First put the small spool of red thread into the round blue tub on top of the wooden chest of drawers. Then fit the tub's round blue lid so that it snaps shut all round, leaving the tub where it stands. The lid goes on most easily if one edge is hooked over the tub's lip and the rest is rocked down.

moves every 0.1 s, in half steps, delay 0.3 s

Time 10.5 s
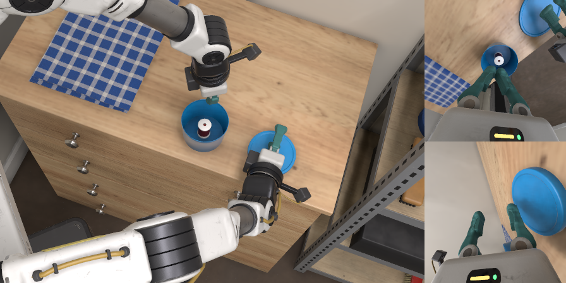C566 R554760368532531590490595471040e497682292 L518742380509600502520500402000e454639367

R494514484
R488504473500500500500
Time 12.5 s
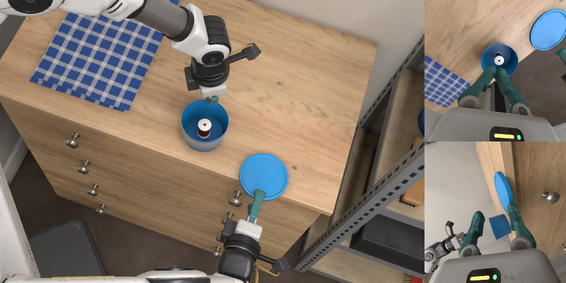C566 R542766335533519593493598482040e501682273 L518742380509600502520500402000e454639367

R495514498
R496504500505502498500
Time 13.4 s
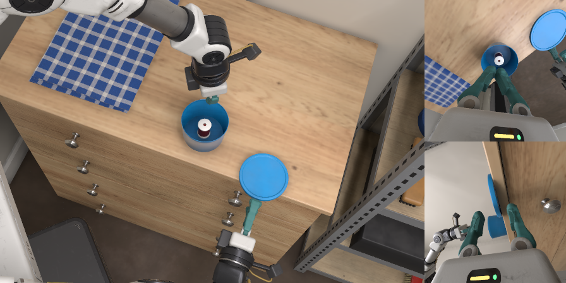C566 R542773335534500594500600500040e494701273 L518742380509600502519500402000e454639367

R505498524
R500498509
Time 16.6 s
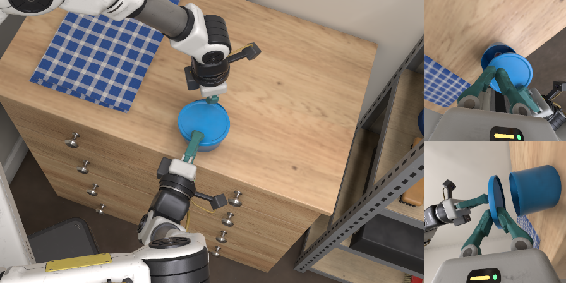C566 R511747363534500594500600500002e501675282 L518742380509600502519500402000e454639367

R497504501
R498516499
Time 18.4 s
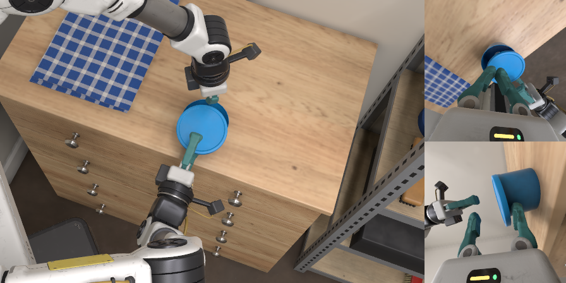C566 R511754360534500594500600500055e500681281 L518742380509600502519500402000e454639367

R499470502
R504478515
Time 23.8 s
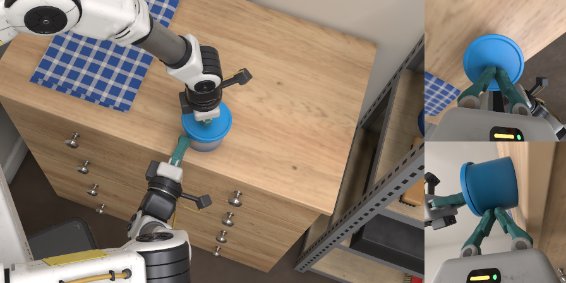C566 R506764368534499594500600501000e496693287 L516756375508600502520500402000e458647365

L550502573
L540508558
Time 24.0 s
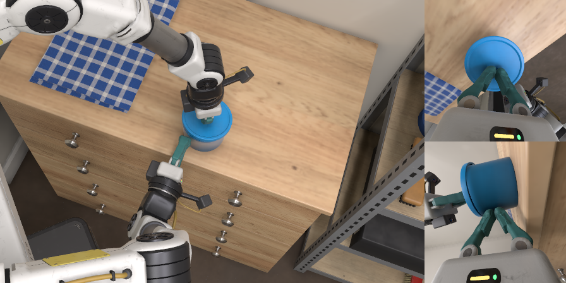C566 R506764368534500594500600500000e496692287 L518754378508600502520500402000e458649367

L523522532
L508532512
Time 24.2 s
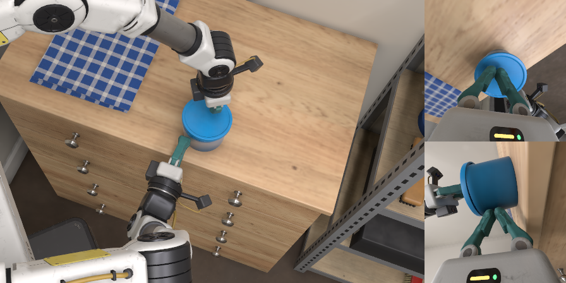C566 R506764368534500594500600500000e496692287 L524754385508600501520500402000e459656371

L498524499
L494510495
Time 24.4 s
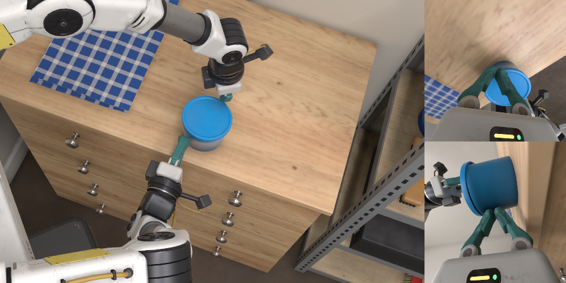C566 R506764368534500594500600500000e496692287 L527755389507600501520500402000e460659372

L493498492
L493498492
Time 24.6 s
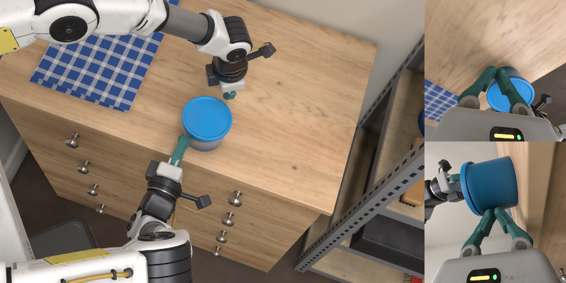C566 R506764368534500594500600500000e496692287 L528759391507600501520500402000e460665372

L493496492
L493496492
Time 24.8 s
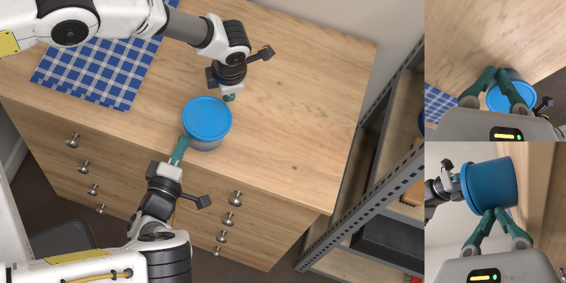C566 R506764368534500594500600500000e496692287 L528760391508600502520500402000e460664372

L494496495
hold
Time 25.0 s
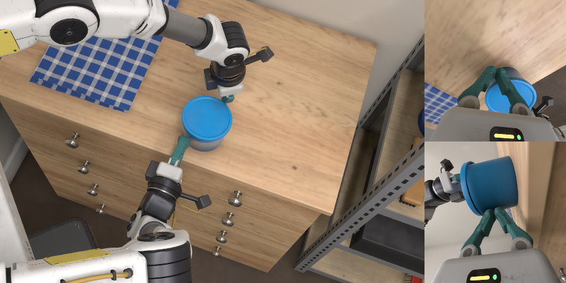C566 R506764368534500594500600500000e496692287 L527760390508600502520500402000e460663372

hold
hold
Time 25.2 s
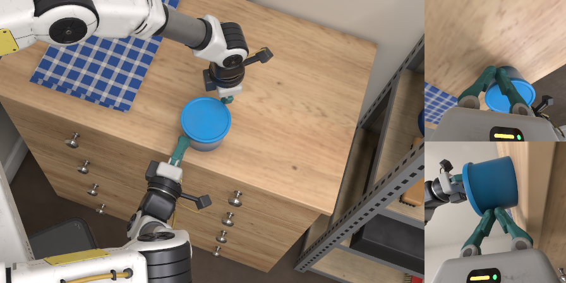C566 R506764368534500594500600500000e496692287 L527759389508600502520500402000e460662372

R491498476 L501490503
R484492453500500500520 L504480506
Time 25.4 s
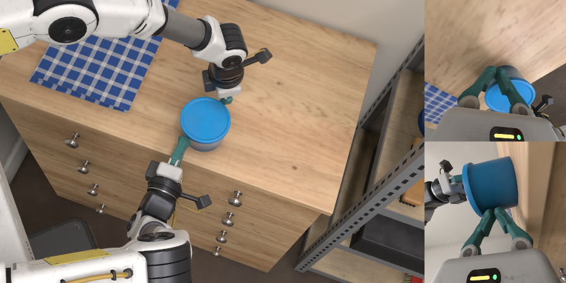C566 R506764368534500594500600500000e496692287 L527759389508600502520500402000e460662372

R487472437 L501466503
R495448434500500500540 L491462491
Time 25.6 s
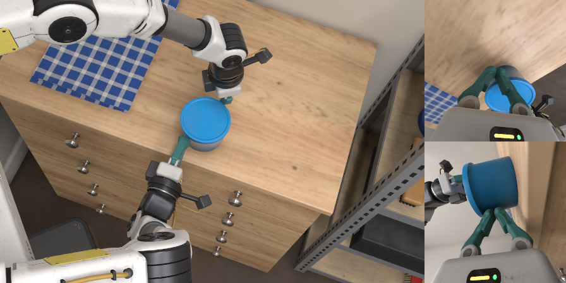C566 R506764366534500594500600500000e496692287 L527759389508600502520500402000e460662372

R501428430500500500540 L474472471
R503422431501500498537 L460488453
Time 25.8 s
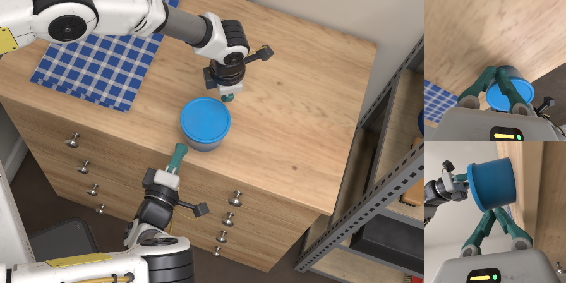C566 R504762360534500594500600500000e498689283 L527756390508600502520500402000e460660372

R504432443 L457498450
R502448457 L464500458
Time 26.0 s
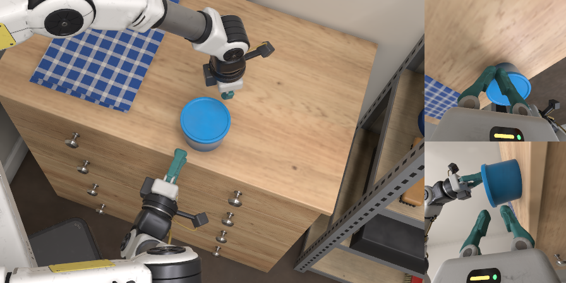C566 R504756353534501594500600499040e500682279 L526753388508600502520500402000e459655371

R501470478502498501500 L478500477
R499486493 L489498491
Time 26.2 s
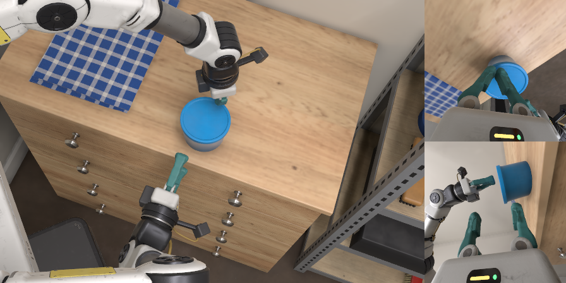C566 R505749347534500594500600500055e501675275 L521753383508600502520500402000e458650369

hold
hold
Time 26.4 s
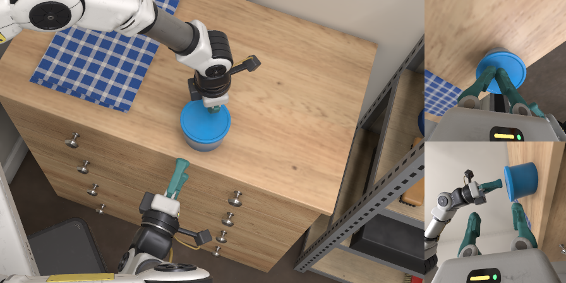C566 R505745344534500594500600500055e502671273 L519753380508600502520500402000e458648367

hold
L498514499
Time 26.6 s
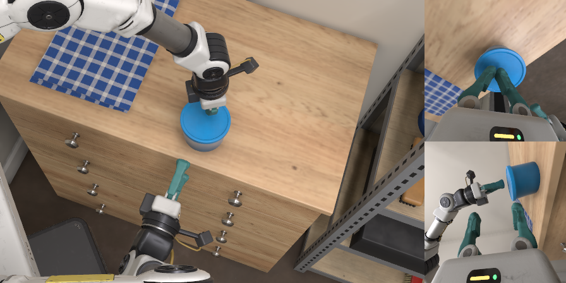C566 R505745344534500594500600500055e502671273 L519753380508600502520500402000e458647367

L498530499498502499500
L498540499
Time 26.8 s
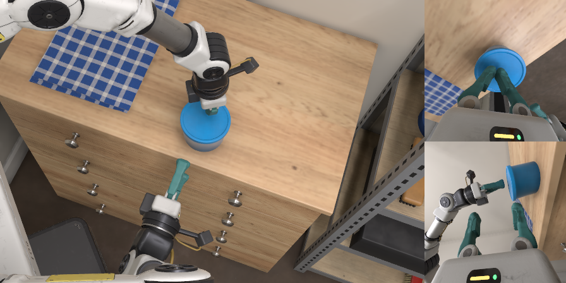C566 R505745344534500594500600500055e502671273 L519753380508600502520500402000e458647367

L499534502
L497532501
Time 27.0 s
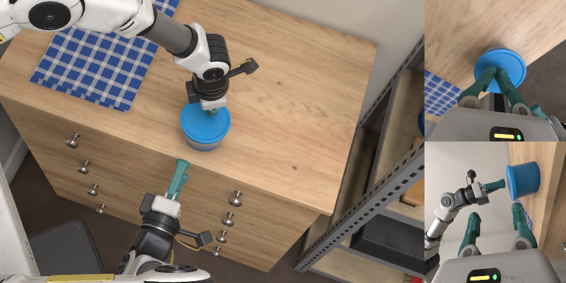C566 R505745344534500594500600500055e502671273 L519756379508600501520500402000e459650368

L497530501500500500500
hold
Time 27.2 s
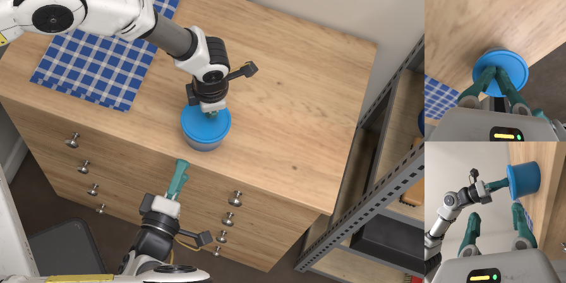C566 R505745344534499594500600500055e502671273 L519757380509600501520499402000e459651368

hold
hold
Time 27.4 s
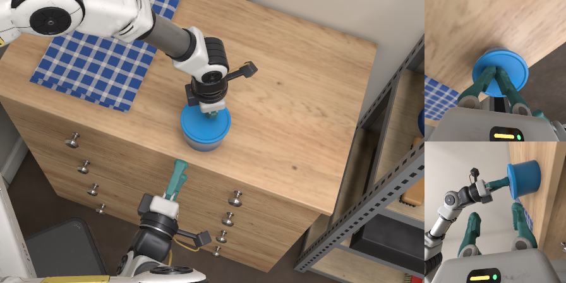C566 R504745344534499594500600501055e502671273 L519757380509600501520499402000e459652368

L497508501
L497484501
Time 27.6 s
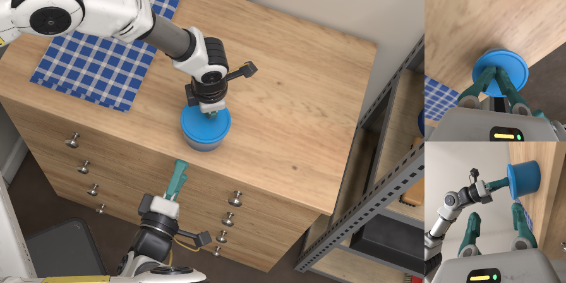C566 R505745344534499594500600500055e502671273 L519757380509600501520499402000e459651368

L497450501
L495416498500500500540
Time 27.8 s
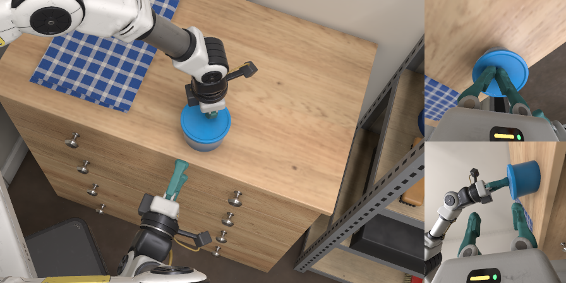C566 R505745344534500594500600500055e502671273 L519757380509600501520499402000e459651368

L486402487500500500540
L481408478500500500540
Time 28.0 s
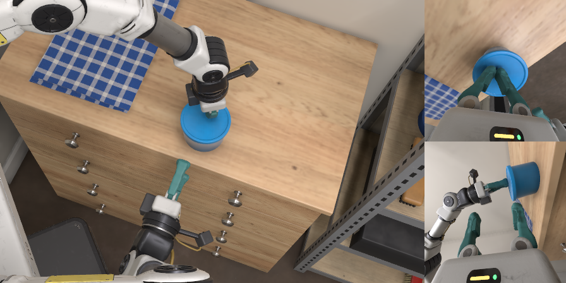C566 R506745345534500594500600500055e502671273 L519754380509600501520499402000e458648368

L483426479500500500540
R500500500 L488450483500500500540
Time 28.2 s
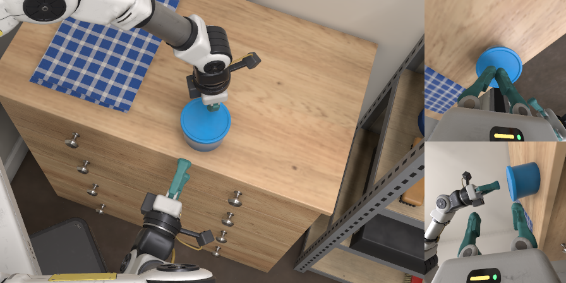C566 R505745345534500594500600500055e502671273 L519747380509600501520499402000e457644368

L491472491499500502538
hold
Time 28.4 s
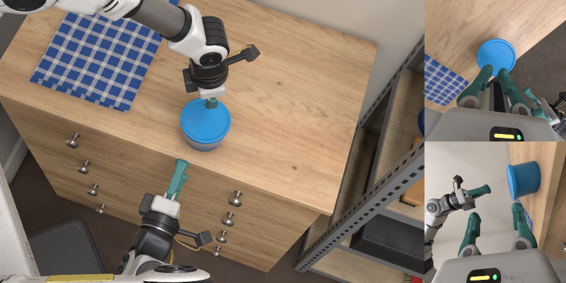C566 R505745344534500594500600500055e502671273 L517736377509600501519499402034e452634365

hold
hold
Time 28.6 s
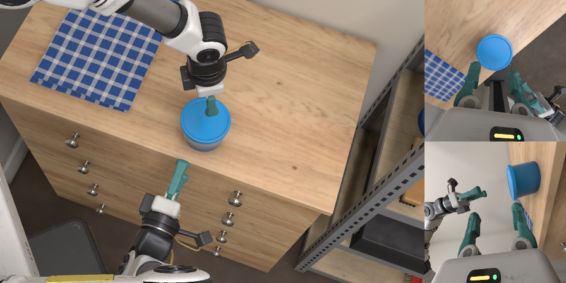C566 R505745344534500594500600500055e502671273 L516733376509600501519499402064e451632365

hold
L498498499
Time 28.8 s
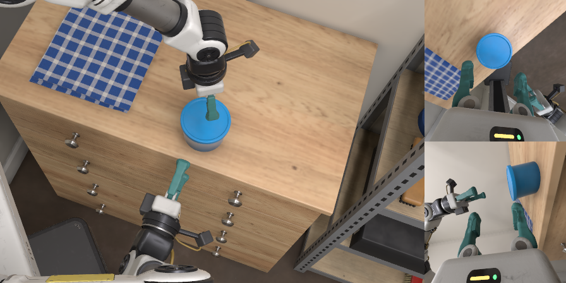C566 R505745344534500594500600500055e502671273 L516733376509600501519499402072e451632365

hold
hold
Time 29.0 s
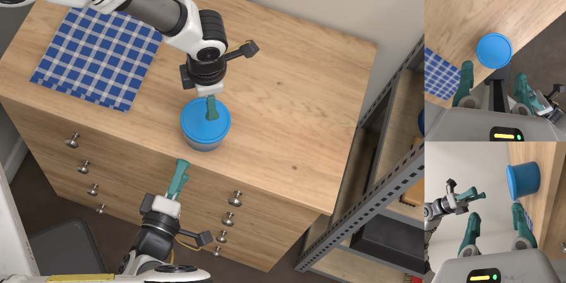C566 R505745344534500594500600500055e502671273 L516733376508600501519499402072e451632365

hold
hold
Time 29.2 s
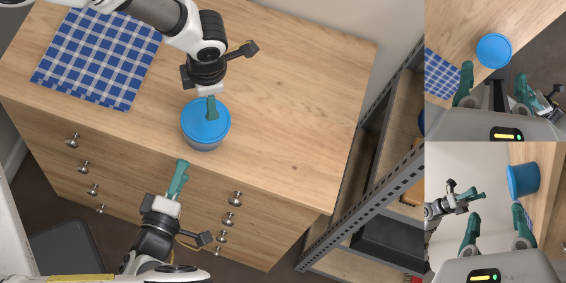C566 R505745344534500594500600500055e502671273 L516733375508600501519499402072e451632365

hold
hold
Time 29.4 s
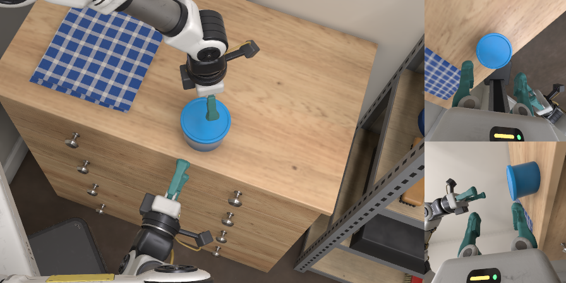C566 R505745344534500594500600500055e502671273 L516733375508600501519499402072e451632365

hold
hold
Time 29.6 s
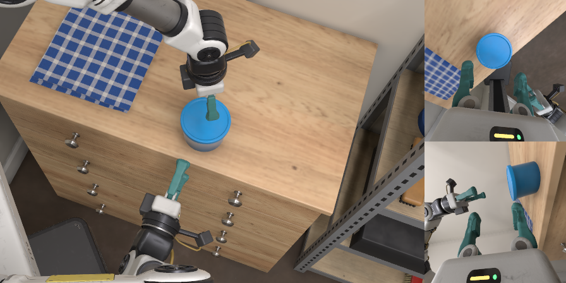C566 R505745344534500594500600500055e502671273 L516733375508600501519499402072e451632365

done
